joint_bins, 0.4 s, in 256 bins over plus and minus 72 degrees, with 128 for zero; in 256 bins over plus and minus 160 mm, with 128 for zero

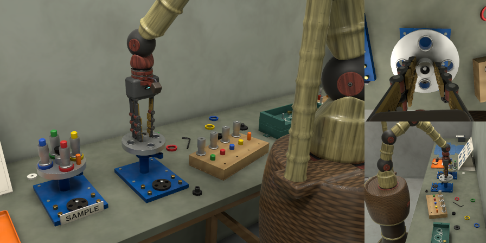R joints -40 17 33 91 0 39 28, 462 365 154, 0 0 -100, 21 -98 0, 32. Torso joints 268. Base. Camera -548 717 618, 84 -40 -37, -43 -90 1

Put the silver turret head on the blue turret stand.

128 131 130 127 128 125 128 2 128 128 128 128
